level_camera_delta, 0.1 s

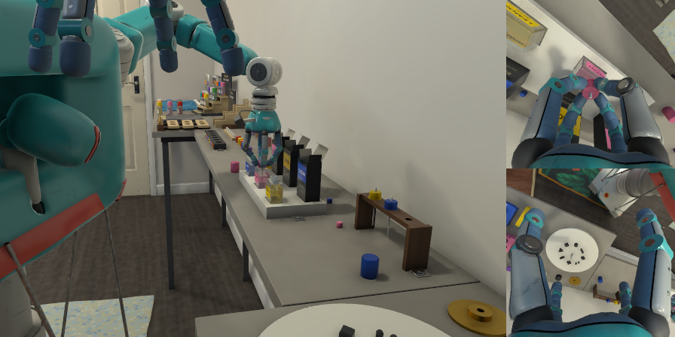R -86 -3 298, 0 100 0, 15 0 99, 126, tips 0 -73 123, 72 0 123, 0 72 123, -72 0 123. L 25 232 959, -1 100 0, -100 -1 -10, 16, tips 0 15 123, 15 0 123, 0 -15 123, -15 0 123. Base. Camera 321, 0 25 97, 100 -1 0

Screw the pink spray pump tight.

R500500500 L500500499500533500503t500502500i502500500m500498500r498500500 B500500500
